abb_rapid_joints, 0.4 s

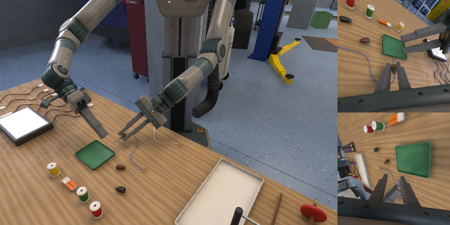R joints 44 42 -48 64 -84 55 47, 746 -306 81, 36 61 -71, -63 -40 -67, 37. L joints 40 -11 -36 47 -124 48 -4, 710 -241 46, 25 -76 -60, -45 -64 62, 17. Torso joints 895. Camera 1314 -65 575, -82 -1 -57, -1 100 0
T_ROB_R: MoveAbsJ [43.8,41.6,-48.1,64.3,-83.6,54.6,47.3], vmax, fine, tool0;
T_ROB_R: g_MoveTo 37.3;
T_ROB_L: MoveAbsJ [40.0,-11.5,-35.9,47.0,-124.0,47.7,-4.3], vmax, fine, tool0;
T_ROB_L: g_MoveTo 17.1;
Set_torso [894.9];

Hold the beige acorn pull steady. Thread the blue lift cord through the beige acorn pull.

T_ROB_R: MoveAbsJ [46.1,46.3,-47.2,68.7,-82.0,58.6,50.3], vmax, fine, tool0;
T_ROB_L: MoveAbsJ [41.6,-11.6,-42.9,49.5,-134.6,49.3,-6.5], vmax, fine, tool0;
T_ROB_L: g_MoveTo 0.0;
